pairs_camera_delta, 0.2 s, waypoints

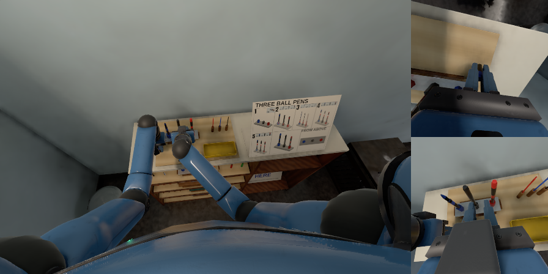R -105 -33 853, -9 -34 93, 99 -10 6, 22. L -237 63 914, 0 53 85, -99 10 -6, 12. Base. Camera 859, 0 -52 -85

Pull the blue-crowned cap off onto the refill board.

R: position x=+0 y=+0 z=+0 | L: position x=+1 y=+6 z=+9 rotation rx=+0.2 ry=+0.0 rz=+0.0 grip=-12 | base forward=+0 left=+0 turn_left=+0.0
